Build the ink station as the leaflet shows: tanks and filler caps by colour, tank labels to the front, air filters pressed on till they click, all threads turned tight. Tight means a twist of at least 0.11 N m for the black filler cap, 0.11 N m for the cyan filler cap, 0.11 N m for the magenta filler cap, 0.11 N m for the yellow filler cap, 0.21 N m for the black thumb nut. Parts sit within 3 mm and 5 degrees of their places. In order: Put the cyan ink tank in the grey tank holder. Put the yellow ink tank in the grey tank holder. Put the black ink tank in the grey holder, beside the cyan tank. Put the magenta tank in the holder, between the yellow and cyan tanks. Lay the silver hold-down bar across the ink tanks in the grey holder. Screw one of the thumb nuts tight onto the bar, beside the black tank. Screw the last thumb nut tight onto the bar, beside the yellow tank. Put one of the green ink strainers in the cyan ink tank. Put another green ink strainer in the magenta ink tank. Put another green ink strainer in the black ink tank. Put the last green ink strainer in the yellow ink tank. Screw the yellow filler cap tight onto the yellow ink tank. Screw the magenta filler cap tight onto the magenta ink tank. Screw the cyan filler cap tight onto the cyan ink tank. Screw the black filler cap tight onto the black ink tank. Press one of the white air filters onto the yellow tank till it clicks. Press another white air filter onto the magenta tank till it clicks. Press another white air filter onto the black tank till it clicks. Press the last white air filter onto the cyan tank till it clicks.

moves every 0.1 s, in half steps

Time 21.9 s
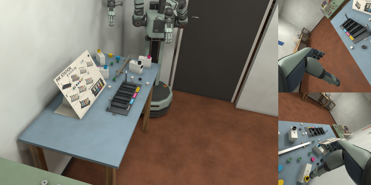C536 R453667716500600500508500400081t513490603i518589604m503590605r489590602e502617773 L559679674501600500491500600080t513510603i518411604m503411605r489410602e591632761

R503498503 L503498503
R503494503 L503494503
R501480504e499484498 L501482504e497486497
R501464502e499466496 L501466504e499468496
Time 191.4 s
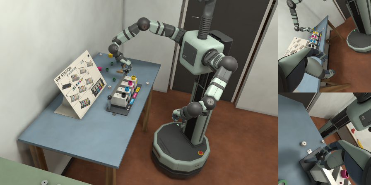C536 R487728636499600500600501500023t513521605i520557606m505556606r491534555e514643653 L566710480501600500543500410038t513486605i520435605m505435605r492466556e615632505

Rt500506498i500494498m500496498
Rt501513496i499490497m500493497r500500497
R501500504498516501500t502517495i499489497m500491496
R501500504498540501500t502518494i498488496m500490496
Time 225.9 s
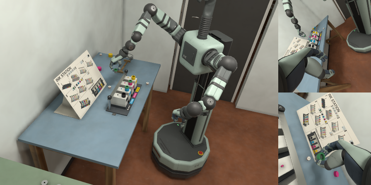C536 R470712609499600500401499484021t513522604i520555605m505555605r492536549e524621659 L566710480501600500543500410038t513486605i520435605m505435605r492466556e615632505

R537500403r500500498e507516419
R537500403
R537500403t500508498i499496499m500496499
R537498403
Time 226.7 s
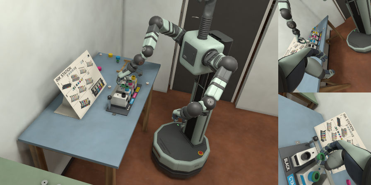C536 R484714568499600500401499484021t512521604i520555605m505555605r492536548e534631624 L566710480501600500543500410038t513486605i520435605m505435605r492466556e615631505

R514520469t501511498i499495499m500495498
R507510489t501512497i499494498r500500499
Rm500494498
R501498502
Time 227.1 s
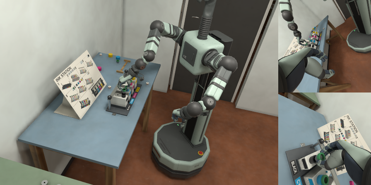C536 R486718562499600500401499484021t512522604i520555605m505555605r492536547e535634619 L566710480501600500543500410038t513486605i520435605m505435605r492466556e615631505

hold
hold
R501502504
R500506506
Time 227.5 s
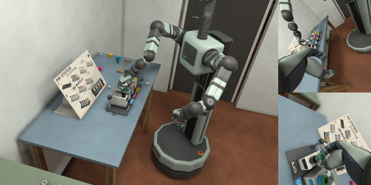C536 R486718561499600500401499484021t512522604i520555605m505555605r492536547e535634619 L566710480501600500543500410038t513486605i520435605m505435605r492466556e615631505

R500512506
R499518504
R501520504
R501518504
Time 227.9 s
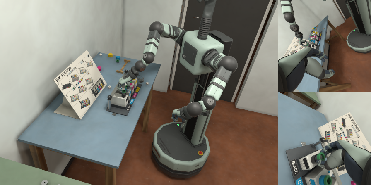C536 R486721562499600500401499484021t512522604i520555605m505555605r492536547e535636619 L566710480501600500543500410038t513486605i520435605m505435605r492466556e615631505

R501514502
R501512502
R501508504
hold
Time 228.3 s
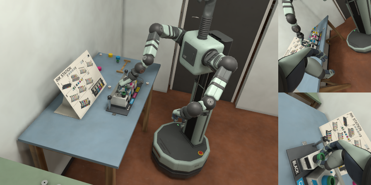C536 R486725562499600500401499484021t512522604i520555605m505555605r492536547e534638618 L566710480501600500543500410038t513486605i520435605m505435605r492466556e615631505

R503500503
Rt501512497i499494499
hold
hold
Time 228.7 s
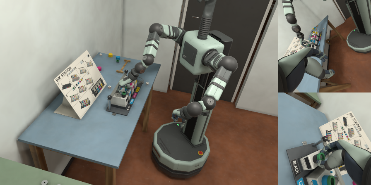C536 R486725562499600500401499484021t512522604i520555605m505555605r492536547e534638618 L566710480501600500543500410038t513486605i520435605m505435605r492466556e615631505

Rt501508498i499496499m500497499
Rt500501500i500499500m500499500
Rt500499500i500501500m500501500
hold
